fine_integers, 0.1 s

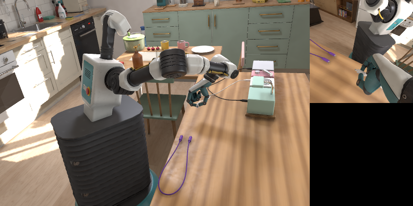R 344 -407 859, -21 -27 -94, -69 72 -5, 0, tips 18 36 105, 19 56 108, 7 44 65, -10 41 57, -21 40 53. Base. Camera -335 -1219 1468, 43 77 -47, 84 -53 -10
34438,-40713,85927,10395,-26276,2581,0,1808,3571,10550,1882,5648,10757,652,4380,6453,-951,4105,5728,-2128,4038,5262,0,0,0

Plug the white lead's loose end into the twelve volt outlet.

34718,-42256,88450,12002,-25549,3945,51,2042,5613,9226,2269,3657,9350,652,4482,6273,-1050,4197,5644,-2127,4130,5074,0,0,-1
